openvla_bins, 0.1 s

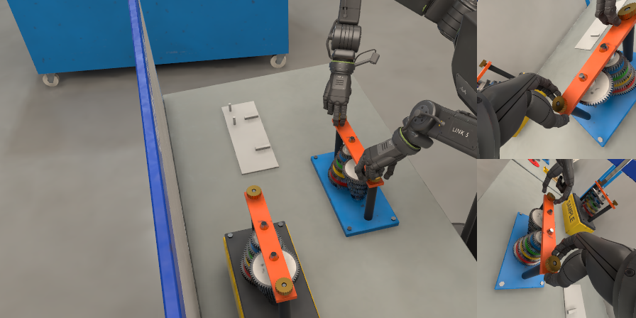R 270 -112 1343, 8 70 71, -29 70 -65, 36, tips 12 15 104, 20 63 105, 5 63 105, -8 34 55, -18 33 48. L 319 38 1183, 10 71 69, 99 -1 -14, 36, tips 12 -15 104, 19 -64 105, 5 -63 105, -9 -34 55, -18 -33 49. Base. Camera 1047, -8 -71 -70

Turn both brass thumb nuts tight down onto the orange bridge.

128 128 128 125 103 102 112 128 128 128 128 128 128 128 128 128 128 128 128 128 128 128 128 128 128 125 100 101 115 128 128 128 128 128 128 128 128 128 128 128 128 128 128 128 128 128 128
